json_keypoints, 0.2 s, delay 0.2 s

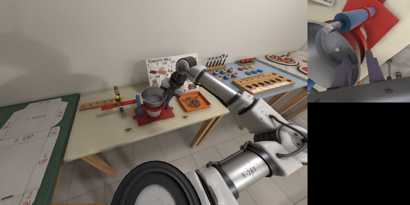R 676 -39 164, 11 30 -95, -31 -89 -32, 26. Camera 251 4 567, 70 4 -71, 5 -100 0
{"arm": {"points": [662.5, -75.3, 277.3, 683.4, -18.6, 171.1, 669.0, -59.4, 156.4]}}

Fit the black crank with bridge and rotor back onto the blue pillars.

{"arm": {"points": [665.4, -61.8, 318.5, 684.7, -3.8, 212.2, 670.9, -50.1, 196.5]}}
